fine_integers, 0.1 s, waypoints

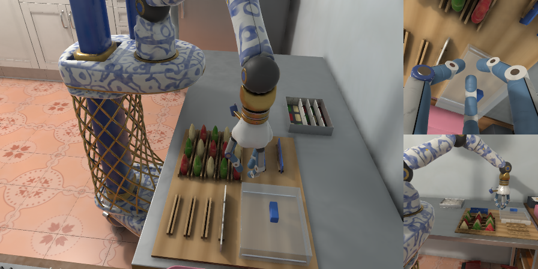R 400 -458 103, 0 0 -100, 100 1 0, 19, tips 0 -18 146, 15 9 147, -15 9 147. Base. Camera 354 -1044 629, -10 80 -60, 99 13 2
39951,-45782,10281,-22069,-22350,3,1907,0,-1753,14646,1531,896,14679,-1481,898,14658,0,0,0

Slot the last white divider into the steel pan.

36606,-52521,9797,-22002,-22239,235,1817,0,-1719,14642,1546,894,14676,-1476,885,14653,9,32,3
